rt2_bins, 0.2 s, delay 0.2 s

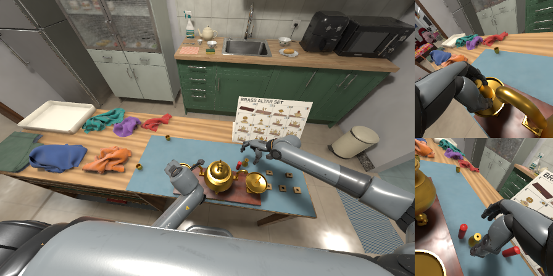R 522 -171 121, -16 20 -97, 79 61 0, 77, tips 17 -1 123, 27 89 125, 6 95 124, -13 40 67. L 385 167 136, 18 -10 -98, -52 -85 -1, 33, tips 17 -21 124, 26 -70 125, 6 -71 125, -14 -43 56. Base. Camera 124 8 772, 60 7 -80, 11 -99 0

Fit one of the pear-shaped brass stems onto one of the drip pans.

0 128 129 124 128 128 132 109 128 128 128 129 126 128 128 128 128 128 128 128 128 128 143 128 128 128 120 128 135 128 129 119 128 128 120 128 128 129 133 128 128 128
